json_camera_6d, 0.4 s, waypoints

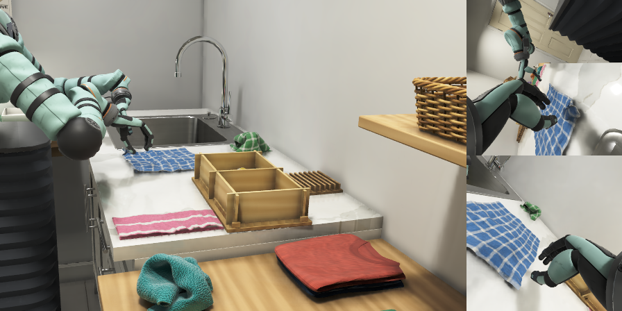R -262 -20 1409, 22 91 35, 92 -32 25, 24, tips 13 21 104, 18 58 105, 3 58 105. L -334 -76 1601, 33 94 1, -11 2 99, 22, tips 13 -22 104, 18 -57 105, 4 -57 105. Base. Camera 443, 3 -96 -27
{"right": {"position": [-0.262, -0.020, 1.409], "rotation": [-0.335, -0.269, 0.903, 0.917, -0.315, 0.246], "gripper": 0.024, "thumb": [0.013, 0.021, 0.104], "index": [0.018, 0.058, 0.105], "middle": [0.003, 0.058, 0.105]}, "left": {"position": [-0.334, -0.076, 1.601], "rotation": [-0.938, 0.327, -0.112, -0.111, 0.023, 0.994], "gripper": 0.022, "thumb": [0.013, -0.022, 0.104], "index": [0.018, -0.057, 0.105], "middle": [0.004, -0.057, 0.105]}, "base": [0.000, 0.000, 0.000]}

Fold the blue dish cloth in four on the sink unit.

{"right": {"position": [-0.249, -0.031, 1.411], "rotation": [-0.336, -0.266, 0.904, 0.929, -0.253, 0.271], "gripper": 0.024, "thumb": [0.013, 0.022, 0.104], "index": [0.018, 0.058, 0.105], "middle": [0.004, 0.058, 0.105]}, "left": {"position": [-0.320, -0.086, 1.602], "rotation": [-0.766, 0.343, -0.544, -0.552, 0.082, 0.829], "gripper": 0.023, "thumb": [0.013, -0.021, 0.104], "index": [0.018, -0.057, 0.105], "middle": [0.004, -0.058, 0.105]}, "base": [0.000, 0.000, 0.000]}
